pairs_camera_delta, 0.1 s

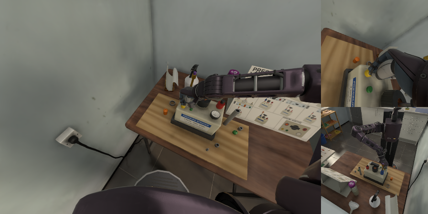R 113 -19 539, 0 59 81, -51 -69 51, 0, tips 13 34 104, 20 40 105, 5 39 102, -8 34 52, -17 33 47. Base. Camera 604, 0 -60 -80

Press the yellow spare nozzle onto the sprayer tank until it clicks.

position x=+1 y=+6 z=+7 rotation rx=-0.7 ry=+0.2 rz=+0.0 grip=+1 thumb thumb_x=+1 thumb_y=+8 thumb_z=-3 index index_x=-1 index_y=-2 index_z=-1 middle middle_x=+0 middle_y=+0 middle_z=+1 ring ring_x=+0 ring_y=+0 ring_z=-1 little little_x=+0 little_y=+0 little_z=-1 | base forward=+0 left=+0 turn_left=+0.0
